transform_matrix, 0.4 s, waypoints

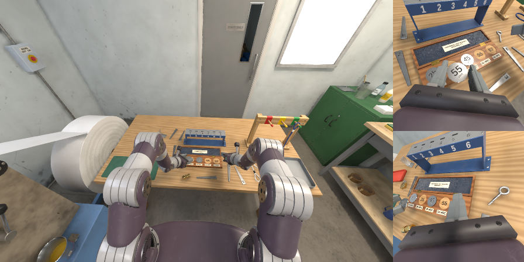R 590 -163 958, 69 39 -61, 32 -92 -22, 0. L 558 79 947, 64 -48 -60, -60 -80 -1, 49. Base. Camera 27 3 1706, 73 3 -69, 4 -100 0
right matrix: 0.647 0.322 0.691 0.590 0.046 -0.921 0.386 -0.163 0.761 -0.218 -0.611 0.958; gripper: 0.000
left matrix: 0.477 -0.599 0.643 0.558 -0.362 -0.801 -0.477 0.079 0.801 -0.006 -0.599 0.947; gripper: 0.049
base: 0.000 0.000 0.000

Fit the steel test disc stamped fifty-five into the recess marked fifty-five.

right matrix: 0.676 0.102 0.730 0.590 -0.123 -0.961 0.247 -0.231 0.727 -0.257 -0.637 0.955
left matrix: 0.406 -0.731 0.549 0.571 -0.441 -0.683 -0.583 -0.025 0.801 -0.006 -0.599 0.914; gripper: 0.039
